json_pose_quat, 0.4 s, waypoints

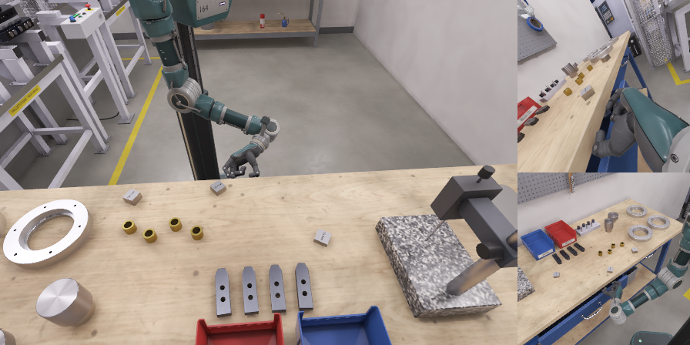R 408 -196 878, 67 -67 -33, -71 -70 0, 27, tips 16 18 106, 17 77 107, 6 44 74, -10 41 66, -21 39 59. Camera 834 -597 1506, -46 52 -72, 75 66 -1
{"arm": {"position": [0.408, -0.196, 0.878], "rotation": [0.223, 0.752, -0.313, 0.536], "gripper": 0.027, "thumb": [0.016, 0.018, 0.106], "index": [0.017, 0.077, 0.107], "middle": [0.006, 0.044, 0.074], "ring": [-0.010, 0.041, 0.066], "little": [-0.021, 0.039, 0.059]}}

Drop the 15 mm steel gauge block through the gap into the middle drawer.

{"arm": {"position": [0.401, -0.190, 0.924], "rotation": [0.163, 0.862, -0.162, 0.452], "thumb": [0.016, 0.017, 0.106], "middle": [0.006, 0.044, 0.073]}}
